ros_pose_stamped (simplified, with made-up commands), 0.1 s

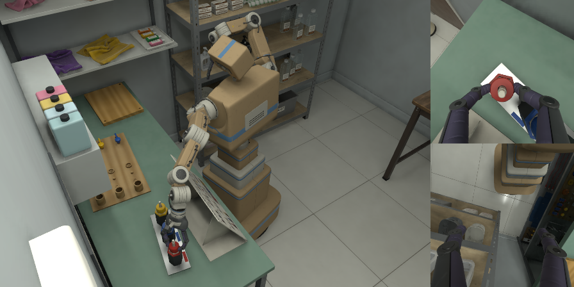R 313 -146 238, 0 0 -100, 0 100 0, 126, tips 0 -74 146, 0 74 147. L -317 786 117, -15 38 -91, 94 35 -1, 35, tips 0 26 145, 0 -26 146. Base. Camera -976 1237 1400, 50 -53 -68, -73 -68 -1
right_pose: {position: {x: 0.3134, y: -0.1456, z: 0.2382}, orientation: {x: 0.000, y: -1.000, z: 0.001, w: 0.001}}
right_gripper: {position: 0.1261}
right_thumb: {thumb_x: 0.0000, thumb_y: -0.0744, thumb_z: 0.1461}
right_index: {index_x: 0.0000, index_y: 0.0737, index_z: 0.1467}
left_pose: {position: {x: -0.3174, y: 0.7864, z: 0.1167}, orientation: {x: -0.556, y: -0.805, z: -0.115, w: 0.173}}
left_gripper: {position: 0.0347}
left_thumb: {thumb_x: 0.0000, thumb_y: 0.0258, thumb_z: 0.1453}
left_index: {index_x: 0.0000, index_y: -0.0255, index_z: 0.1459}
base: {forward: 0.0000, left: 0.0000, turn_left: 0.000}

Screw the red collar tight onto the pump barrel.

right_pose: {position: {x: 0.3135, y: -0.1460, z: 0.2381}, orientation: {x: 0.000, y: -1.000, z: 0.001, w: 0.001}}
right_index: {index_x: 0.0000, index_y: 0.0736, index_z: 0.1468}
left_pose: {position: {x: -0.3180, y: 0.7850, z: 0.1162}, orientation: {x: -0.594, y: -0.778, z: -0.125, w: 0.163}}
left_gripper: {position: 0.0200}
left_thumb: {thumb_x: 0.0000, thumb_y: 0.0023, thumb_z: 0.1365}
left_index: {index_x: 0.0000, index_y: 0.0081, index_z: 0.1319}
base: {forward: 0.0001, left: 0.0000, turn_left: 0.000}
